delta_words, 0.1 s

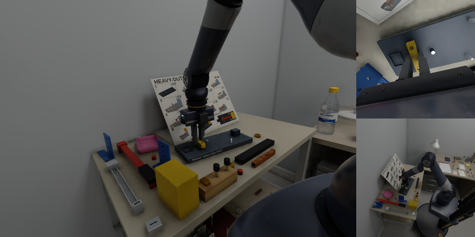R 53 271 551, 0 100 0, 91 0 41, 15. Camera 318, -2 31 95, 100 8 0

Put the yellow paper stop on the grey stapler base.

R left 1 down 6 close 14
